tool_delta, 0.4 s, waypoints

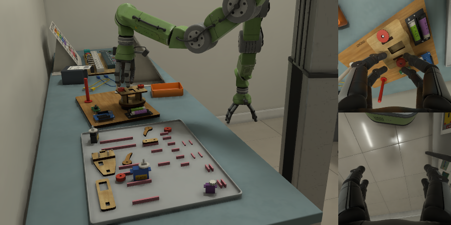R 361 713 1721, 0 100 0, -100 0 -6, 126, tips 18 -74 147, 18 74 147, -18 74 147, -18 -74 147. L -187 373 1322, -10 100 1, -14 -1 -99, 34, tips 19 26 147, 18 -25 147, -18 -25 147, -18 24 147. Base. Camera 1314, -1 36 93, 100 3 0

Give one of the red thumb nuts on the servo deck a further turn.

R500500500t500500500i500500500m500500500r500500500 L478532506489500394501t500500500i500500500m500500500r500500500 B500500500
